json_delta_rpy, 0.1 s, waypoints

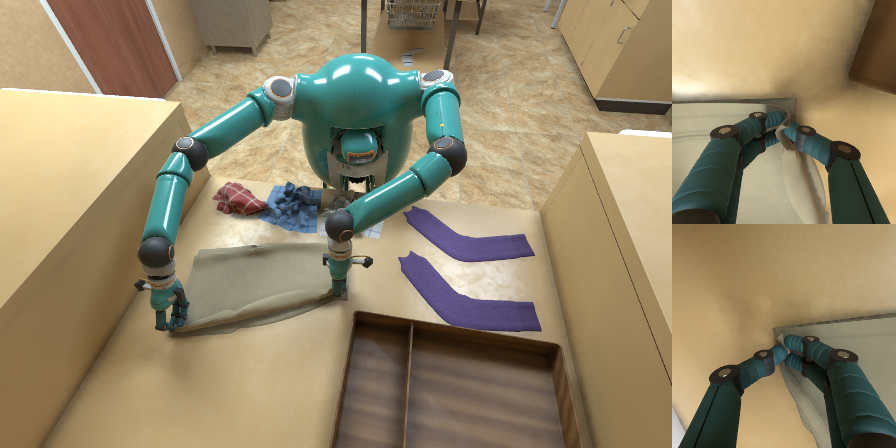R 660 -482 31, 32 -11 -94, -93 16 -33, 0, tips 0 -6 142, 12 8 145, -12 7 145. L 554 -55 32, 14 -6 -99, 99 -6 14, 0, tips 0 8 143, 12 -8 145, -12 -8 145. Base. Camera 1028 -7 878, -64 -6 -77, -3 100 -5

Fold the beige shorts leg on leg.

{"right": {"position": {"x": 18.7, "y": 0.1, "z": 3.4}, "rotation": {"roll": -0.6, "pitch": -2.0, "yaw": 0.0}, "grip": 0.20, "thumb": {"thumb_x": 0.0, "thumb_y": -13.5, "thumb_z": 4.0}, "index": {"index_x": 0.0, "index_y": 10.8, "index_z": 2.1}, "middle": {"middle_x": 0.0, "middle_y": 11.1, "middle_z": 2.0}}, "left": {"position": {"x": 18.8, "y": -0.4, "z": 3.9}, "rotation": {"roll": 0.0, "pitch": -0.1, "yaw": 0.0}, "grip": 0.21, "thumb": {"thumb_x": 0.0, "thumb_y": 12.8, "thumb_z": 2.7}, "index": {"index_x": 0.0, "index_y": -11.5, "index_z": 2.6}, "middle": {"middle_x": 0.0, "middle_y": -10.9, "middle_z": 2.1}}, "base": {"forward": 0.1, "left": 0.0, "turn_left": 0.0}}
